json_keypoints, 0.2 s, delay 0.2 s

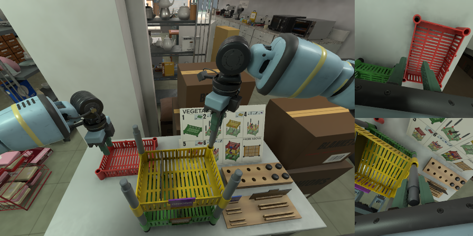R 468 -174 354, -1 0 -100, 67 -74 -1, 21. L 544 217 204, 0 1 -100, 100 -4 0, 32. Base. Head -7 40. Camera 157 -11 657, 76 -10 -64, -13 -99 0
{"right": {"points": [469.1, -174.9, 473.7, 454.6, -159.3, 353.9, 482.1, -189.4, 353.5]}, "left": {"points": [544.9, 216.3, 323.7, 570.3, 216.2, 203.6, 518.7, 218.2, 203.8]}, "base": [0.0, 0.0, 0.000], "head": [-0.127, 0.697]}

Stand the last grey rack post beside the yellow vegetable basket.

{"right": {"points": [471.0, -174.8, 469.7, 463.6, -166.8, 349.8, 477.1, -181.5, 349.6]}, "left": {"points": [544.8, 216.5, 323.8, 570.3, 216.4, 203.7, 518.6, 218.4, 203.9]}}
